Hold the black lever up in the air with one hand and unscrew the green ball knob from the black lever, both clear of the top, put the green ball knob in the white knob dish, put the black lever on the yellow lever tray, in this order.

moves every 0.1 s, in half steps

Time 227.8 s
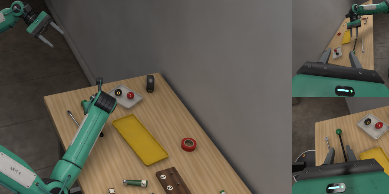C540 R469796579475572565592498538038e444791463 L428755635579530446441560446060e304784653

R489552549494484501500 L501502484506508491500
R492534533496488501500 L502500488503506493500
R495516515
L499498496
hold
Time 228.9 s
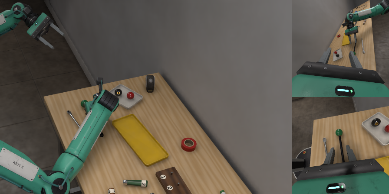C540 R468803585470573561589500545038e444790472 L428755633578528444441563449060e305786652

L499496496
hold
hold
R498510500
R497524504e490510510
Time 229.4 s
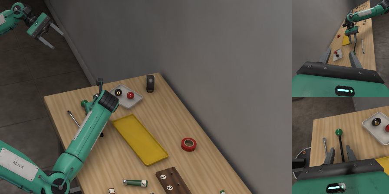C540 R468804585470573561589500545038e444790472 L428755633578528444441563449060e305786652

R495540507e485514513
R494548511500498500500e485514513
R494546509e488510512
R495538505
R498526502
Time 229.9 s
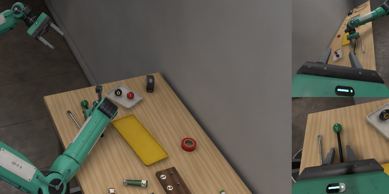C540 R467815588469573561589500546038e440793474 L428755633578528444441563449060e305786652

R498516500
R498508498
hold
L500500498
hold
R498508498498500500462 L501498496502502498500
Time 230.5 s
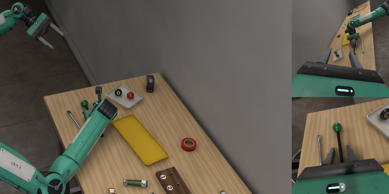C540 R466816588469573561589499546038e440794474 L428755633578528444441563449060e305786652

R498504498 L501500492503504494500
R498500498 L503502486506508491500
R498498498 L504504476509512483500
L506504469512516478500
L505508464513518474500
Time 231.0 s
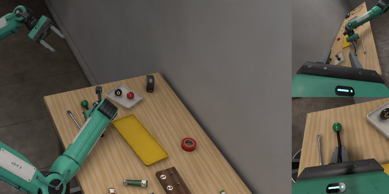C540 R467816588469573561589500546009e440794474 L429756629576523439445573459060e308789648

R498494498 L505508462513520474500
R498480498 L505508462515520474500
R498460498 L507508463515520472500
R493436495 L505508462515520472500
R486418489 L505508462513520474500
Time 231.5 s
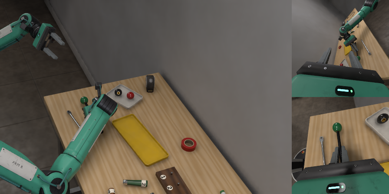C540 R466809588469573560589500545009e442792473 L431759619569513428460589478060e314796642

R474406479e514488492 L505508462515520474500
R461404470500502502500 L505510462515520472500
R452402462 L505510464515520472500
R451402460502502500500 L505510464513520474500
R449404460 L505510462513520474500
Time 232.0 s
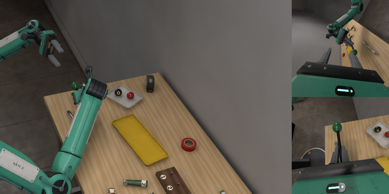C540 R457787581470573561590500544009e446788469 L432761611558508419479598495060e321800636

R450412462e513486496 L505512462515518474500
R461428470500500502500 L504510466515518474500
R471448480 L504508470513518476500
R484470489 L501506474510514481500
R493490495500500500500 L499506482509510487500
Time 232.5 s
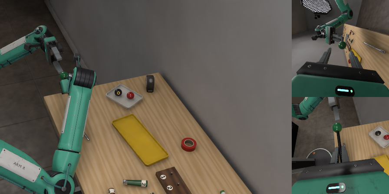C540 R448769574470573561590500543009e449785468 L434764602546506411502600508060e328802632

L500502490
R498498498
L498498498500500500500
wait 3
R498498500
R496498499 L496500499
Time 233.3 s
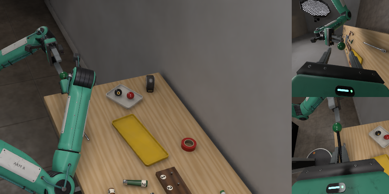C540 R447768573470573561590500543009e449785468 L434765601543507410506599511060e329802632

R496496499
hold
hold
hold
L502498488
L506500477502500500500
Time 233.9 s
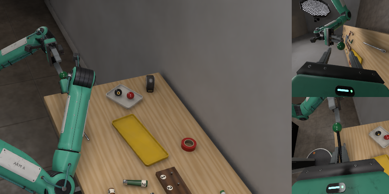C540 R447768573470573561590500543009e449785468 L434765600543507410506599511060e329802632

L511504463
L514504458502500500500
L516504456502500500500
L516502460
L512502468
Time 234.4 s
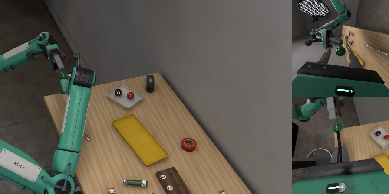C540 R447768573470573561590500543009e449785468 L438766590543509410506599512060e332804628

L506500477
L502500488
hold
hold
hold
L498498498500500500460
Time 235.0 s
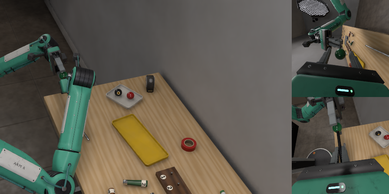C540 R447768573470573561590500543009e449785468 L440767587543509410506599512060e334804627

L498498498500500500460
L498498498500500500460
L498498500500500500466
hold
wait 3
R498500500500500500523
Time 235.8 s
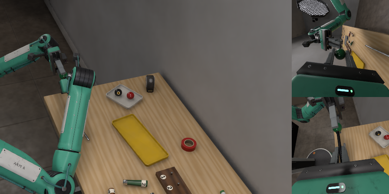C540 R447768573470573561590500543009e449785468 L440767587543509410505599512034e334804627

hold
hold
R498498498
R502498488506500501500
R509500473517500507500
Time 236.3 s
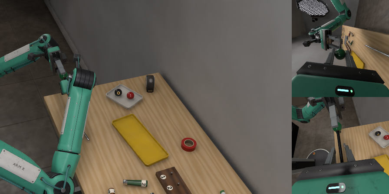C540 R448768572470571564590500543032e448786467 L440767588543509410505599512034e334804627

R516502460526500513500
R519502453532500516500
R519502453534500517500e444546443
R516504456535500517500
R510502469535500517500
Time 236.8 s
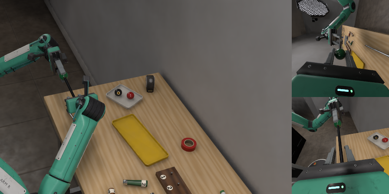C540 R452769562462547579590500543032e436796451 L440767587543509410505599513034e334804627

R505498487534500517500
R498496498534500517500
R496496501534500517500
R496496501534500517500
R498494502534500515500
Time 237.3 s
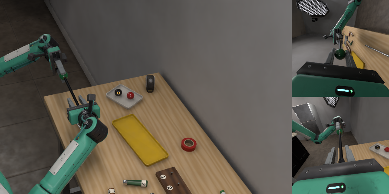C540 R453769560457512589590500544032e422806451 L440767587543509410505599513034e334804627

R498494500534500515500
R498496500532502514500
R498496498515500529500
R498498498487496557500e491504504
R498498500467492575500
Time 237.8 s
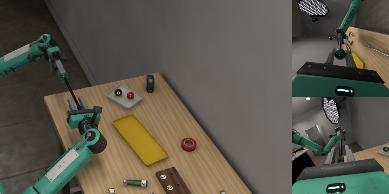C540 R453768560457489590586526544032e412811455 L440767587543509410505599513034e334804627

R498500500460490580500
R498498498460490580500
R498498498460492582500e518488479
R498498500460492582500
R498498500460490580500
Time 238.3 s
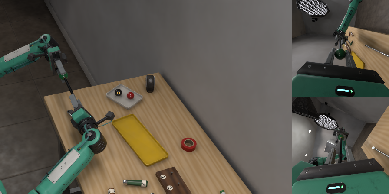C540 R453768560457490590537588528032e416808448 L440767587543509410505599512034e334804627

R498498498460490580500
R498498498460492582500e519484477
R498498500470494563500
R498498500486496532500
hold
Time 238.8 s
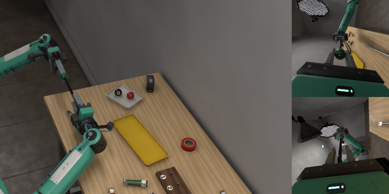C540 R453768560457490590486599505032e421805443 L440767587543509410505599513034e334804627

hold
hold
R496498499500500500468
hold
hold
hold
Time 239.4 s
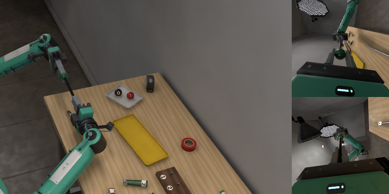C540 R453768560457490590487599504010e421805443 L440767587543509410505599513034e334804628

hold
hold
R498496498509502487500 L496498499488498522500e503502496
R498496498519504463500 L496498499470494561500
R500498500529508444500 L498498500454490591500
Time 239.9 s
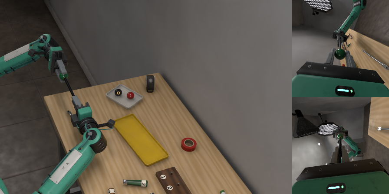C540 R453768560456491589499600509010e420805444 L440767587543509410485599503034e333804628

R500496500532508439500 L498498500450490601500
R498496500534508439500 L496498499450490602500
R498496500534508439500 L496500499450490602500
R498496500534508441500 L496500499452490603500e494484523
R498494500532506441500 L498500500452490603500
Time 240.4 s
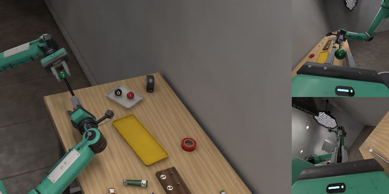C540 R453768560457491590557575535009e417808448 L440766587543508410413531461034e331800635

R498496500532506441500e482514529 L498500500452490603500
R498496500532506441500 L498500500450490602500
R498496500534506441500 L496500499450490602500
R498496500532506439500 L498500500452490603500
R496498499532508439500 L498498500452490603500
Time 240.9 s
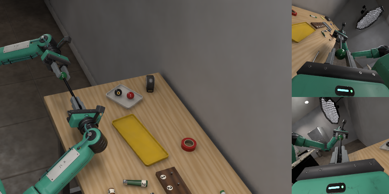C540 R453768560456491589587522545009e413811454 L440767587542508410435433463034e329794642

R498498500532508439500 L500498498452488603500
R498498500530508440500e485508524 L498500498452488603500
R498498500530508440500 L498498498454488603500
R498498500530510439500 L496498497454490603500
R498498500530510439500 L496498497452490603500
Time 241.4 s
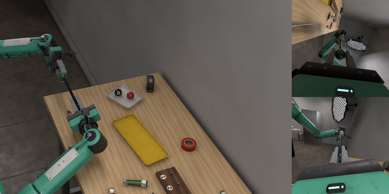C540 R453768560456490589584461537009e410813459 L440767588543508410522403502034e327785651

R500498500528510438500 L498498498452490603500e499468526
R500498500530510439500 L498498498452490601500
R500498500530510440500 L498498498450490601500
R500498500530510440500e490506522 L498498498450490602500
R500498500530510439500 L498496498450488602500
